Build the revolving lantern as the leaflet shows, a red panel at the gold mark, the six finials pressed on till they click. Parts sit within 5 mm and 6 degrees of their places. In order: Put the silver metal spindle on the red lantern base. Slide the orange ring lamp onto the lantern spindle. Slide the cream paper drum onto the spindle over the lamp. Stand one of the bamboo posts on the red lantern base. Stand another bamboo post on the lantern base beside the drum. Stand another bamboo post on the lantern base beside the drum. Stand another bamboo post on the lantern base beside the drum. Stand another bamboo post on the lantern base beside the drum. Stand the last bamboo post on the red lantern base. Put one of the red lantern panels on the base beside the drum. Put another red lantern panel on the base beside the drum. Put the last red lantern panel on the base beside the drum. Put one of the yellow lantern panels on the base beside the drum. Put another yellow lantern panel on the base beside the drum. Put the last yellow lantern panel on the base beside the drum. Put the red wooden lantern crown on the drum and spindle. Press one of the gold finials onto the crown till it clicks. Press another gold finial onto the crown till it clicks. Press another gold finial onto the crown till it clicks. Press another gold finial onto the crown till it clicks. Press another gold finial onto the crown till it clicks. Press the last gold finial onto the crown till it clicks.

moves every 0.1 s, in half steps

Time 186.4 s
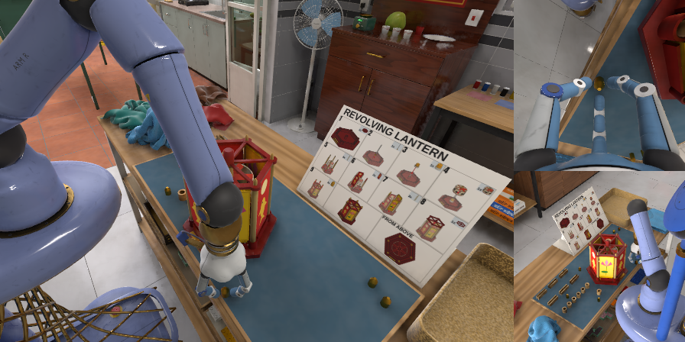C538 R489639325499600499581501559027t500479647i519511646m481511646e451509353

R500522500t500505500
Rt500505500i496498500m504498500
R500502500t500505500i496498500m504498500
R500500500t500505500i496498500m504498500
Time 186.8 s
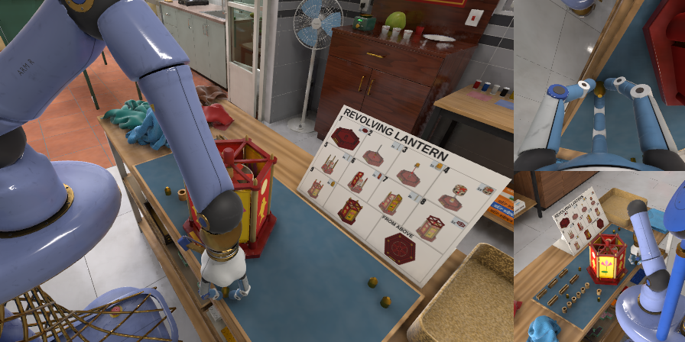C538 R489642325500600499581501559016t500485647i514508647m486508647e453511352

Rt500501500i499500500m501500500
Rt500506497i492495496m508495496
Rt500512493i485491491m515491491
Rt500516491i480488487m520488487
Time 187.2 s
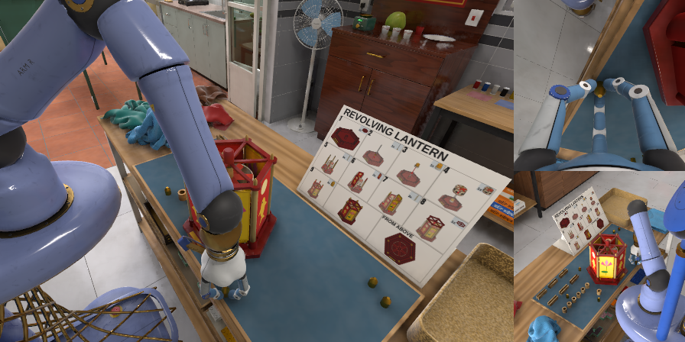C538 R489642325500600500581501559013t500487647i513508646m487508646e453511352

hold
R500498500m518489488
R500490500
R500480500
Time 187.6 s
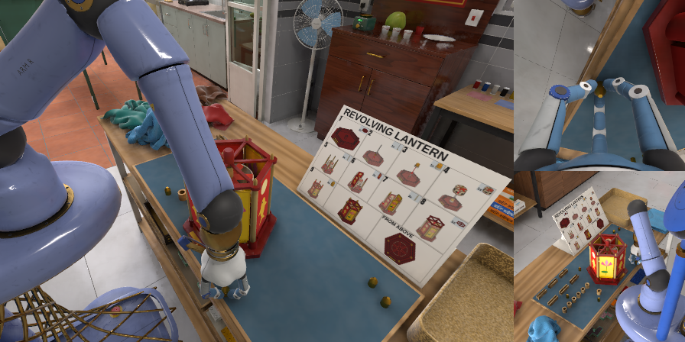C538 R489641325500600499581501559012t500488646i513507646m488507646e452510352

R500468500
R500454500
R497434503
R496418508
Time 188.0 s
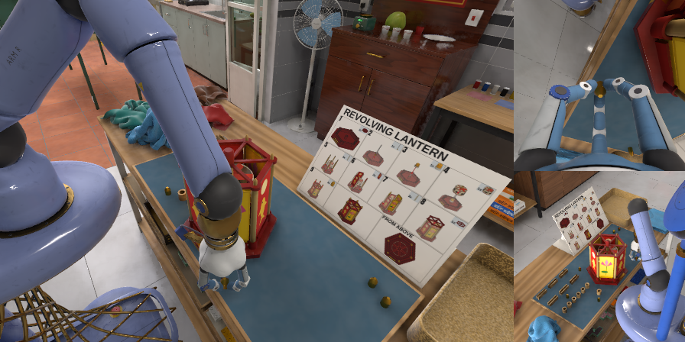C538 R489631325500600500581500559012t500488646i513507646m488507646e447504354

R496408514e448452529
R495402516
R496400520
R495402523
